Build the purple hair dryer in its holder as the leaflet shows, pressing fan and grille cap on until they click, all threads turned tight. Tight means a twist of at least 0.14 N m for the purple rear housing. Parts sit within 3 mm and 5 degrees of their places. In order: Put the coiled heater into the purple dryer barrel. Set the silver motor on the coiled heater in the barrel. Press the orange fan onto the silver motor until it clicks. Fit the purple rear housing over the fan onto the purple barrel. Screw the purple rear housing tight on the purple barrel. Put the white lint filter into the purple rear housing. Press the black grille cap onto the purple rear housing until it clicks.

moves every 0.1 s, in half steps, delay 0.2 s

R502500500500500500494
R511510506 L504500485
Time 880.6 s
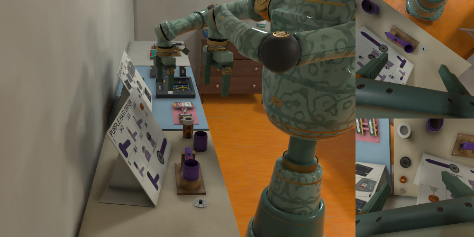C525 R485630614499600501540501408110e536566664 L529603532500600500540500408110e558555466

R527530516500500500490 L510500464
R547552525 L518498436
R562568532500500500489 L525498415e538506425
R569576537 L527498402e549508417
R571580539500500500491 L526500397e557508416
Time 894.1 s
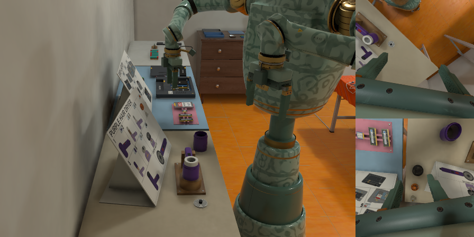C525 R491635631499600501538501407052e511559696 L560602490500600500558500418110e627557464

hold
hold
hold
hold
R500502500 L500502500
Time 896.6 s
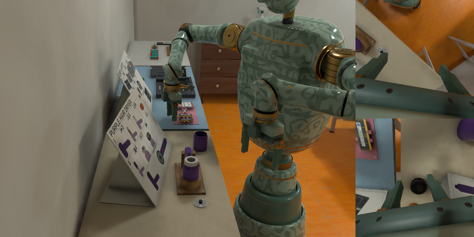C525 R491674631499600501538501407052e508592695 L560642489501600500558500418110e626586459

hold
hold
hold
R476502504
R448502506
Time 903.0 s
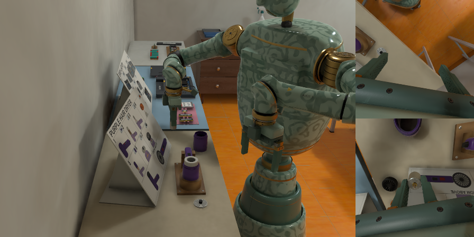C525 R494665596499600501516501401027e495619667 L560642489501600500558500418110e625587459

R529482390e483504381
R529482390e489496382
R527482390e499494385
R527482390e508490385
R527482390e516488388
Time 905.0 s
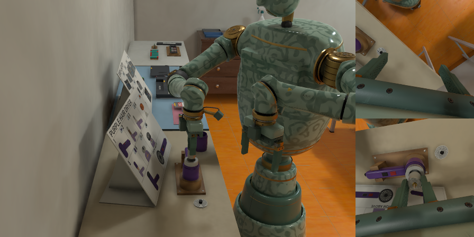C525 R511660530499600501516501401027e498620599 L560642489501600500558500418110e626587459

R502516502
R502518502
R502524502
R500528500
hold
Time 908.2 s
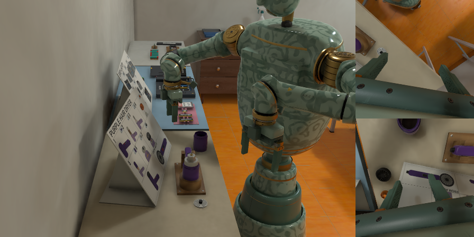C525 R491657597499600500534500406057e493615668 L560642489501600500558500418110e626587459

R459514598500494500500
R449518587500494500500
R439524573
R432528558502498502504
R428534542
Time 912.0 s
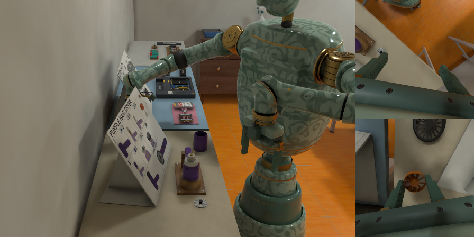C525 R450685626499600500543501410044e500619677 L560643489501600500558500418110e626587459

R571456523
R581464501
R585468486
R586468478
R583470464
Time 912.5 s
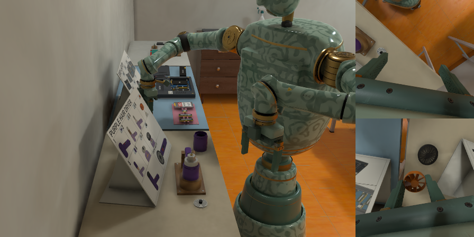C525 R467669632498600500544501410044e505601691 L561642489501600500558500418110e626587459

R579472449
R567476428
R553480412
R540484400e460592415
R533486393
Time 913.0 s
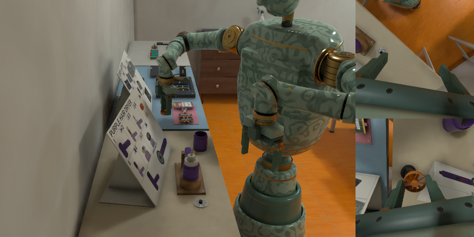C525 R487662619499600500544501410044e504601690 L561642489501600500558500418110e625587459

R529488392
R527488392
R527488392
R527486394e471514383
R529486392e479510382
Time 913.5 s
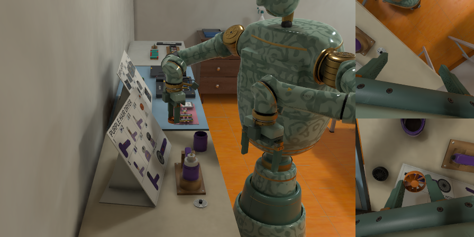C525 R495659591499600500544501410044e493618664 L560642489501600500558500418110e625587459

R529488392e487504385
R527488394e496498387
R529488394e504496390
R529488394498500500500e513494391
R529488392e521492393
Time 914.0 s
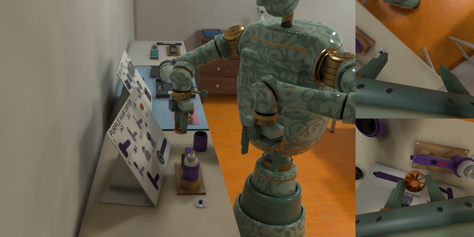C525 R502656562499600501543501410044e488620633 L560642489501600500558500418110e625587459

R527488394e528492396
R524490401e535494405
R520502424
R513512453
R505512481
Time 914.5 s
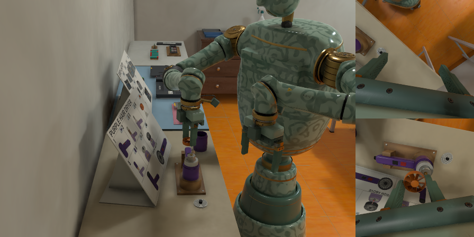C525 R509653537499600501543501410044e494617604 L561643489501600500558500418110e625588459

R501506496
hold
hold
R500508500
R502516500
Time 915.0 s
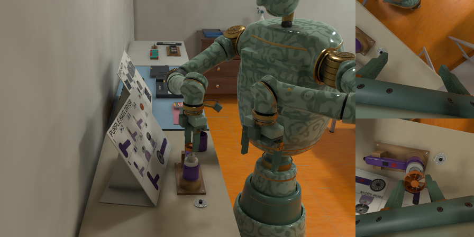C525 R511655530499600500544500410044e497618599 L560642489501600500558500418110e625587459

R502522502500500502500
R500522502
R500522502
R500520500
R500520500e512522502
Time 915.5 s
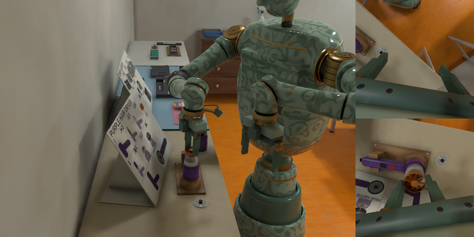C525 R511660530498600500544501410044e499621599 L561642489501600500558500418110e626587459

R500528500
hold
R498524502
hold
R500518502
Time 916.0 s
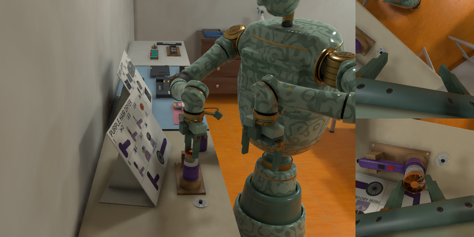C525 R511662530498600499543500410044e500624599 L561642490500600500558500418110e626587459

R500516502
R500510502
R500504502502500498514
R500502502
hold
hold
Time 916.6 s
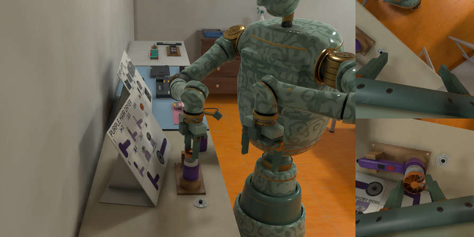C525 R511662530498600500543501410046e500624600 L561643489501600500558500418110e625588459

R502494500
R500476500
R499456504500498500503
R494452527500488500500
R490466552500476500505
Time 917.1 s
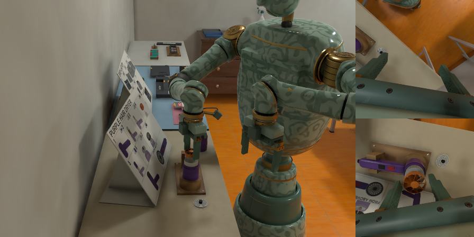C525 R511662530499600500543501410058e500622599 L560642489501600500558500418110e626587459

R487486569500468500500e473504559
R484502576502466500504e476512567
R484510578502464500500e479514572
R484512578502464500504
R484512578502464500500
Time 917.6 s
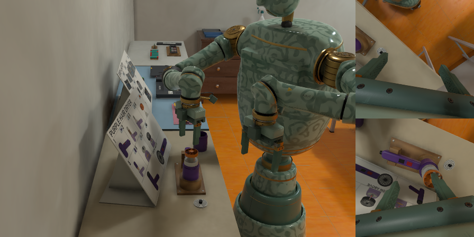C525 R508654543499600500561500421068e492619611 L560642489501600500558500418110e626588459

R485512580502464498503e489502581
R485512580502464498500
R482512578502464500504
R484512578502464500500
R484510578502464500503
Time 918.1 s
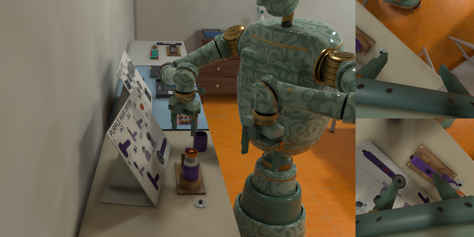C525 R503657564499600500583500445075e489621631 L560642489500600500558500418110e626587459

R484510576502464500500e517516578
R485510571502466500500
R489510558502474500500
R491506542500482500500
R495504521500490500500
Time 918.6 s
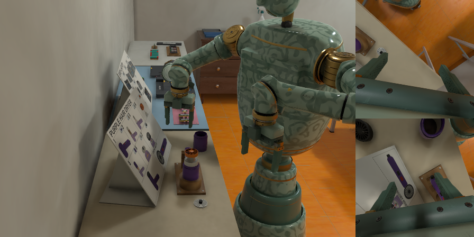C525 R499660583499600501597501475082e492625652 L560643489501600500558500418110e626588459

R499500508500496500503
hold
hold
hold
hold
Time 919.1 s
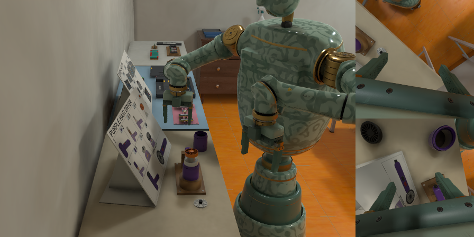C525 R498660589499600500599501484085e494625658 L560642489501600500558500418110e626588459

B497502498
B488507492
B477513484
B467519478
B462522475
B462522475
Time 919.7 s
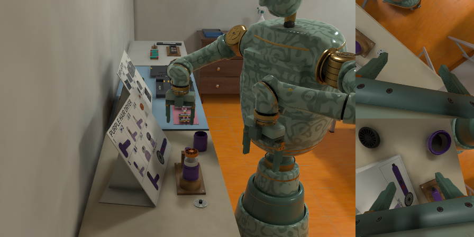C525 R503661592500600501598500482085e501625661 L563643491501600500556500417110e628588459

B468519478
B478513485
B490505494
hold
hold
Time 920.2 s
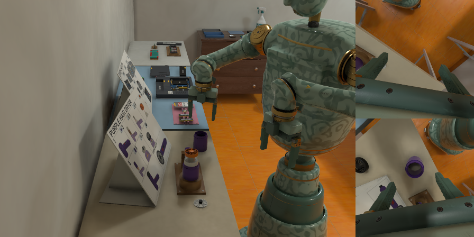C525 R524660602499600500597501474085e527625671 L576642496500600500549500413110e637588459

hold
R504498499
hold
hold
hold
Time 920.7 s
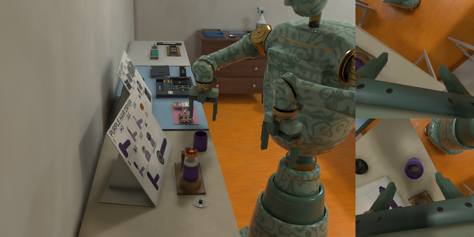C525 R524660602499600501596501474085e527625671 L576642496501600500549500413110e637588459

hold
hold
R496508499500494500500 L500500500500544500500
R491520495500490500500 L500500500500588500500
R493532495500492500500 L502500502500606500500
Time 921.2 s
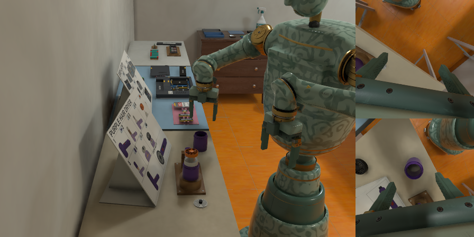C525 R524660602499600501596501474085e527625671 L576642496501600500549500413110e637588459

R498538498 L502498502500604500500
R500536500 L500498500500590500500
R500530500 L500500500500570500500
R500518500 L500500500500540500500
hold
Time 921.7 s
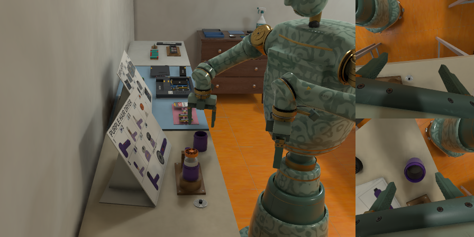C525 R523669601500600501598500479085e531631670 L576642496501600500467500406110e637591459

hold
hold
hold
R502520500e516520497
R502540500e530536497
R502548500
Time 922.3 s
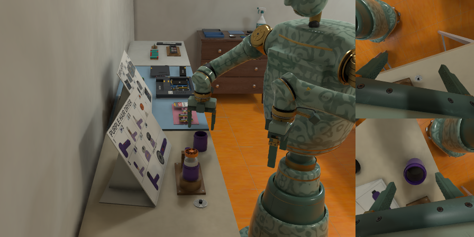C525 R523671601500600501598501479085e532633670 L576642496501600500451501413110e637592459

R500546500498500502500
R502544500
R502538500
R500522500
hold
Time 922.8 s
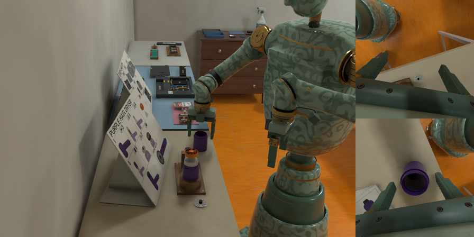C525 R523683601499600500598501479085e540641670 L576642496501600500451501413110e637592459

hold
hold
hold
R502498500500500500468
hold
hold
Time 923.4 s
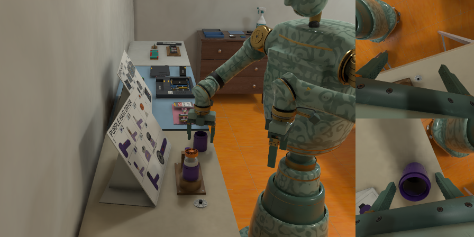C525 R523685601499600500598501479085e542642670 L576642496501600500451500413110e637592459

hold
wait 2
R500474500
R500444498500498500500
R496418487500494500500e447456484
R495406470502488500500e436446466
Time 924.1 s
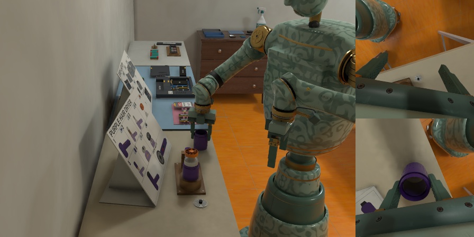C525 R523682601498600500598502479058e541641670 L576642496501600500451500413110e637592459

R491408445502480500500
R488418425500472498500e431436424
R485436411500466498500e439440413
R482450404500464500500e456450404
R483458397500462500500e469458400
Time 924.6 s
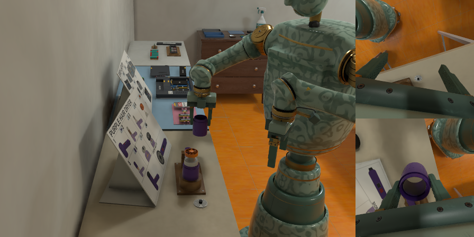C525 R520660588499600501600501496058e524627659 L576642496501600500451500413110e637592459

R483460397498462500500e482462402
R483460397498462500500e492466400
R484460399498462500500e498464403
R484462399498462502500e508466401
R483464397498462502500e520470399
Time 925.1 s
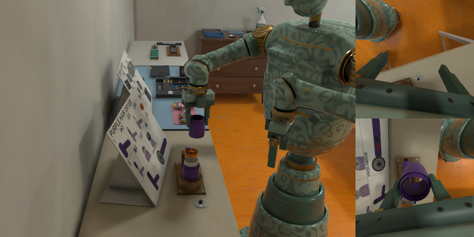C525 R516649561500600501595500530058e517615632 L576642496501600500451500413110e637592459

R483470395496462501500e530470398
R484482401496464501500e539476402
R488500425498474502500
R494514450498484502500
R498516476498492500500
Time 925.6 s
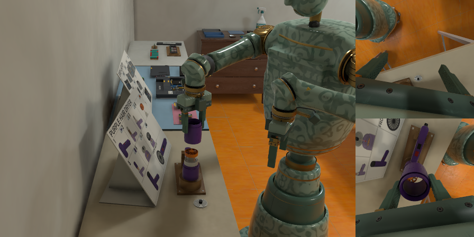C525 R511642535500600501580500560058e523606605 L576642496501600500451500413110e637592459

R499508494
hold
hold
hold
hold
